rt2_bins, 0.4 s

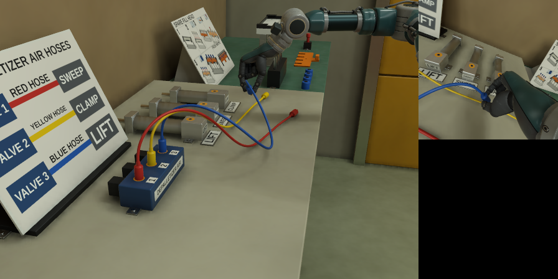R 519 -395 939, 5 25 -97, 98 -20 0, 5, tips 15 33 124, 17 61 125, 7 45 62, -10 43 56, -22 41 51. Base. Camera 292 835 1332, 25 -88 -41, -96 -27 -1

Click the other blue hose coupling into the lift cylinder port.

0 167 169 140 184 114 127 255 128 131 127 128 126 127 128 128 128 128 128 128 128 128 128 128 128 128
